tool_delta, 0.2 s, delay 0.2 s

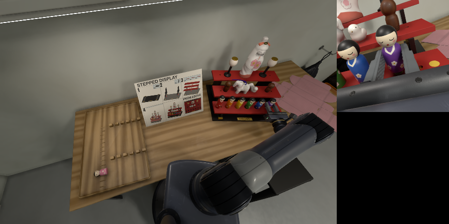R 653 710 519, 2 -1 100, 100 0 -2, 31. Base. Head 6 57. Camera 825, 0 84 54, 100 0 0

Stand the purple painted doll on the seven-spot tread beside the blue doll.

R490501498500499500469 B500500500
